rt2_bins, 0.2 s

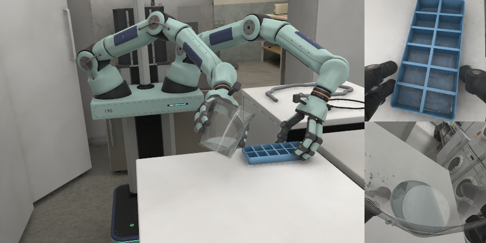R 806 188 135, 90 -22 -37, 1 -85 52, 102, tips 0 -63 176, 15 62 178, -15 60 178. L 727 433 30, 16 -55 -82, -98 -20 -6, 91, tips 0 61 177, 15 -51 178, -15 -55 178. Camera 1740 -42 516, -94 11 -34, 14 99 -5

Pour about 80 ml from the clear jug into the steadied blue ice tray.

0 142 121 141 153 140 139 110 128 128 128 128 128 128 128 128 128 128 128 128 128 128 128 108 128 128 128 128 128 128 128 128 128
